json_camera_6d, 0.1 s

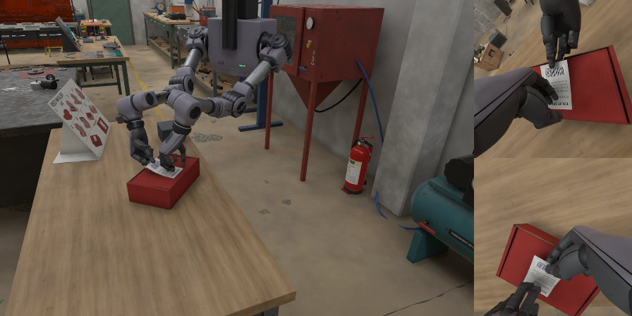R -316 15 1205, 72 65 -24, -50 72 48, 0, tips 15 37 125, 21 51 125, 5 50 125, -11 41 62, -27 38 56. L -214 26 1182, 24 84 49, 95 -32 8, 24, tips 15 -27 124, 22 -66 125, 5 -66 125, -11 -40 66, -27 -37 60. Base. Camera 1447, 1 -89 -45
{"right": {"position": [-0.316, 0.015, 1.205], "rotation": [-0.484, 0.227, -0.845, -0.496, 0.725, 0.478], "gripper": 0.000, "thumb": [0.015, 0.037, 0.125], "index": [0.021, 0.051, 0.125], "middle": [0.005, 0.050, 0.125], "ring": [-0.011, 0.041, 0.062], "little": [-0.027, 0.038, 0.056]}, "left": {"position": [-0.214, 0.026, 1.182], "rotation": [-0.221, -0.443, 0.869, 0.945, -0.317, 0.078], "gripper": 0.024, "thumb": [0.015, -0.027, 0.124], "index": [0.022, -0.066, 0.125], "middle": [0.005, -0.066, 0.125], "ring": [-0.011, -0.040, 0.066], "little": [-0.027, -0.037, 0.060]}, "base": [0.000, 0.000, 0.000]}

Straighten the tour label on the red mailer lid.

{"right": {"position": [-0.316, 0.015, 1.205], "rotation": [-0.484, 0.226, -0.845, -0.496, 0.725, 0.478], "gripper": 0.000, "thumb": [0.016, 0.041, 0.123], "index": [0.021, 0.050, 0.125], "middle": [0.005, 0.050, 0.124], "ring": [-0.011, 0.041, 0.062], "little": [-0.027, 0.038, 0.056]}, "left": {"position": [-0.214, 0.033, 1.186], "rotation": [-0.221, -0.443, 0.869, 0.945, -0.317, 0.078], "gripper": 0.024, "thumb": [0.015, -0.027, 0.124], "index": [0.022, -0.066, 0.125], "middle": [0.005, -0.066, 0.125], "ring": [-0.011, -0.040, 0.066], "little": [-0.027, -0.037, 0.060]}, "base": [0.000, 0.000, 0.000]}
